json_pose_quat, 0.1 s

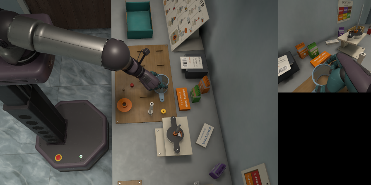R 604 39 84, 57 31 -76, 49 -87 1, 44, tips 15 6 124, 15 87 125, 6 44 71, -10 40 63, -21 40 57. Base. Camera 437 -541 1163, 4 43 -90, 100 -6 1
{"arm": {"position": [0.604, 0.039, 0.084], "rotation": [0.082, -0.908, -0.239, -0.334], "gripper": 0.044, "thumb": [0.015, 0.006, 0.124], "index": [0.015, 0.087, 0.125], "middle": [0.006, 0.044, 0.071], "ring": [-0.010, 0.040, 0.063], "little": [-0.021, 0.040, 0.057]}, "base": [0.000, 0.000, 0.000]}

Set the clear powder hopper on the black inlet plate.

{"arm": {"position": [0.604, 0.039, 0.098], "gripper": 0.030, "thumb": [0.016, 0.025, 0.123], "index": [0.016, 0.068, 0.124], "middle": [0.006, 0.044, 0.069], "ring": [-0.010, 0.041, 0.061], "little": [-0.020, 0.039, 0.055]}}
